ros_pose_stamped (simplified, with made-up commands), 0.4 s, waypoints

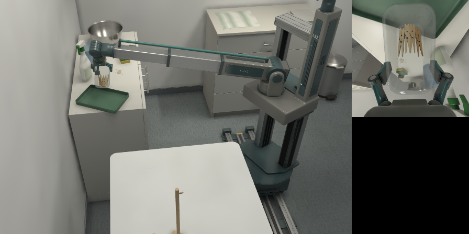R 823 -649 146, -24 -36 -90, 83 -55 0, 89. Base. Camera 1549 1221 1388, -43 -64 -64, -83 56 0
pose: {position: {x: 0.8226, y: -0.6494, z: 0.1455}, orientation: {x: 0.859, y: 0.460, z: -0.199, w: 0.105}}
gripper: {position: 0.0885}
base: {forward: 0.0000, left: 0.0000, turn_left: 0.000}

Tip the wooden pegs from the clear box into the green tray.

pose: {position: {x: 0.8379, y: -0.6300, z: 0.1423}, orientation: {x: 0.809, y: 0.440, z: -0.341, w: 0.189}}
gripper: {position: 0.0838}
base: {forward: -0.0001, left: -0.0005, turn_left: 0.000}
